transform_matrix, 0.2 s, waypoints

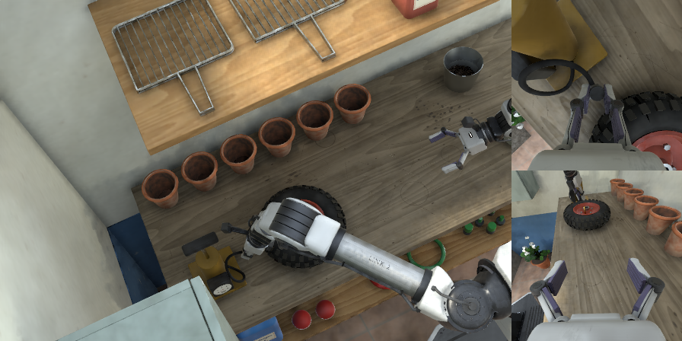R 549 -14 159, 19 91 -38, 98 -21 0, 96. L 574 587 63, 25 31 -92, 78 -63 0, 23. Camera -211 632 1750, 52 -9 -85, -40 -91 -15
right matrix: 0.077 0.978 0.192 0.549 0.369 -0.207 0.906 -0.014 0.926 0.001 -0.377 0.159; gripper: 0.096
left matrix: 0.579 0.776 0.252 0.574 0.713 -0.631 0.305 0.587 0.396 0.003 -0.918 0.063; gripper: 0.023

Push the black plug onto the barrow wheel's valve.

right matrix: 0.077 0.978 0.193 0.549 0.368 -0.208 0.906 -0.014 0.926 0.002 -0.376 0.159
left matrix: 0.579 0.777 0.247 0.574 0.715 -0.629 0.305 0.576 0.392 0.000 -0.920 0.107; gripper: 0.000
